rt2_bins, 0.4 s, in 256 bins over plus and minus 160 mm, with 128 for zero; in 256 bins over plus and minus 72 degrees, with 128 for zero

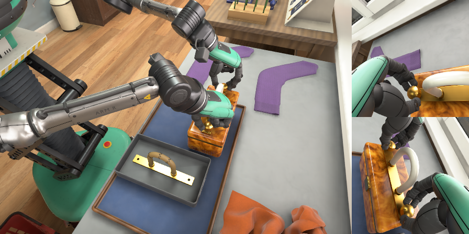R 636 -15 848, 0 0 -100, 72 69 0, 18, tips 15 30 124, 23 62 125, 6 64 125, -10 40 63, -21 39 57. L 652 139 848, 0 1 -100, -94 -34 -1, 18, tips 15 -31 124, 24 -64 125, 6 -64 125, -10 -40 65, -21 -39 58. Camera 662 -340 1270, -20 60 -78, 96 29 -3

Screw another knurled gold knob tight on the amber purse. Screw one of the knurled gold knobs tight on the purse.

0 127 128 128 128 128 73 250 128 129 128 128 126 128 128 126 128 128 128 124 128 129 126 128 128 128 128 129 54 248 128 126 127 128 129 128 128 130 128 128 128 126 128 128 127
